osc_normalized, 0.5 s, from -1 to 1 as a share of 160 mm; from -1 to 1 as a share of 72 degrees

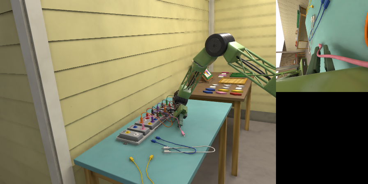R 807 -19 852, -31 84 -44, 62 -17 -76, 12. Base. Camera 356 1053 1400, 55 -80 -26, -83 -55 -8

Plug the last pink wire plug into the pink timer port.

[-0.057, -0.169, 0.127, 0.022, -0.124, 0.086, 0.58, 0.000, 0.000, 0.000]
